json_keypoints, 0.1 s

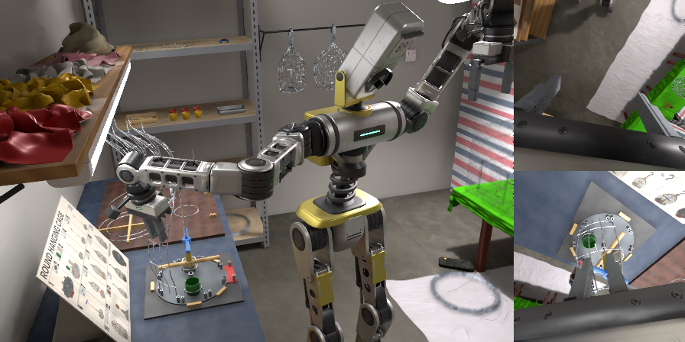R 61 -649 221, -10 18 -98, -87 -49 0, 21. L 379 136 531, 0 0 -100, 0 100 0, 110. Base. Camera 1060 -842 791, -83 41 -38, 46 89 -6
{"right": {"points": [72.8, -670.4, 338.5, 78.3, -638.7, 221.1, 42.8, -658.9, 221.1]}, "left": {"points": [379.3, 136.1, 650.8, 379.3, 201.1, 530.8, 379.4, 71.1, 530.8]}, "base": [0.0, 0.0, 0.000]}

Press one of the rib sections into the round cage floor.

{"right": {"points": [73.0, -671.1, 339.8, 69.3, -644.2, 222.4, 51.5, -654.3, 222.5]}, "left": {"points": [379.3, 135.8, 651.5, 379.4, 200.7, 531.5, 379.3, 70.7, 531.5]}, "base": [-0.1, 0.0, 0.000]}
